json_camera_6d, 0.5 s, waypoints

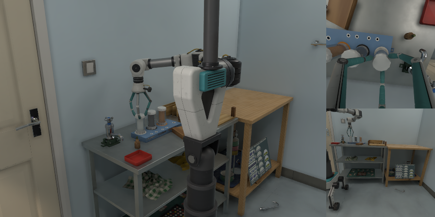R -139 40 1698, 2 95 32, -91 15 -39, 56, tips 0 -33 198, 33 14 199, -26 22 199. Base. Camera 1506, -1 -95 -30
{"arm": {"position": [-0.139, 0.040, 1.698], "rotation": [0.414, 0.288, -0.863, -0.910, 0.148, -0.387], "gripper": 0.056, "thumb": [0.000, -0.033, 0.198], "index": [0.033, 0.014, 0.199], "middle": [-0.026, 0.022, 0.199]}, "base": [0.000, 0.000, 0.000]}

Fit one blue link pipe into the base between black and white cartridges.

{"arm": {"position": [-0.140, -0.005, 1.684], "rotation": [0.411, 0.289, -0.864, -0.911, 0.147, -0.385], "gripper": 0.077, "thumb": [0.000, -0.045, 0.199], "index": [0.040, 0.022, 0.199], "middle": [-0.038, 0.024, 0.199]}, "base": [0.000, 0.000, 0.000]}
